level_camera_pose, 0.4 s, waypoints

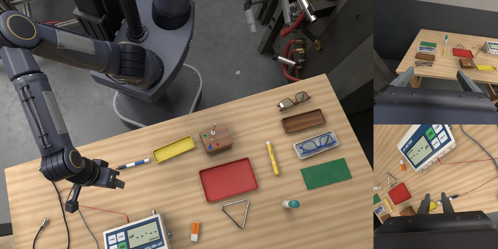R -211 851 56, 33 93 -14, -93 35 13, 27. L 272 781 558, 27 47 -84, -95 -2 -32, 110. Camera 1022, 0 96 27, 100 0 0
R447713264533593486407535513027 L568695390527547416405498468110

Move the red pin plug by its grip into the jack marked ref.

R446722255519591462403513481022
